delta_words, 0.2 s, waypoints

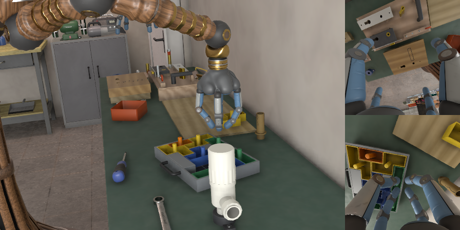R 113 456 1255, -2 100 -1, 99 2 -15, 26, tips 0 -23 179, 23 0 179, 0 23 179, -23 0 179. L -191 226 2079, 0 100 0, 59 0 -81, 195, tips 0 110 179, 110 0 179, 0 -110 179, -110 0 179. Base. Camera 551, -3 31 95, 100 8 0

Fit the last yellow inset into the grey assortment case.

R right 14 up 2 away 41 cw 4 close 1t500500500i500500500m500500500r500500500 L right 1 B500500500
